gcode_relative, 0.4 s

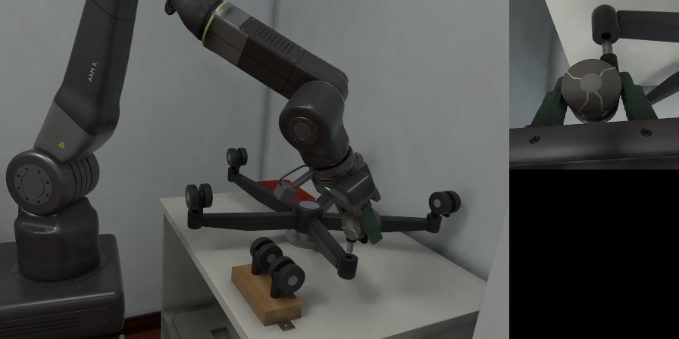R 541 -278 168, 55 4 -83, -8 100 0, 51. Base. Camera 130 -817 451, 35 89 -29, 94 -34 7

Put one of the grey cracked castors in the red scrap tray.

G91 G1 X3.4 Y12.7 Z5.3 A0.3 B1.4 C0.0 S40.7
